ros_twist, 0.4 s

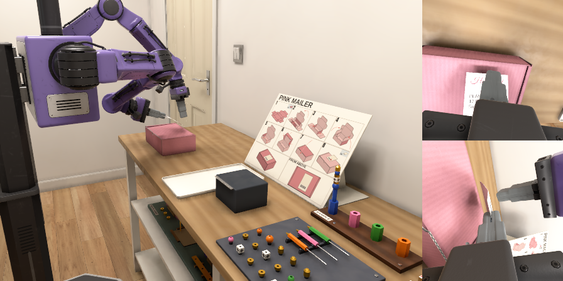R 458 131 150, 93 -9 -34, 34 -3 94, 0. L 559 124 142, 12 -18 -98, -12 -98 17, 0. Base. Camera -115 -1160 474, 51 80 -30, 84 -54 0

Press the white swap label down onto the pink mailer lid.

right_twist: {linear: {x: -0.021, y: 0.000, z: -0.095}, angular: {x: 0.00, y: 0.00, z: 0.00}}
right_gripper: {position: 0.000}
left_twist: {linear: {x: -0.018, y: 0.000, z: -0.025}, angular: {x: -0.02, y: 0.01, z: 0.00}}
left_gripper: {position: 0.000}
cmd_vel: {linear: {x: 0.000, y: 0.000}, angular: {z: 0.000}}
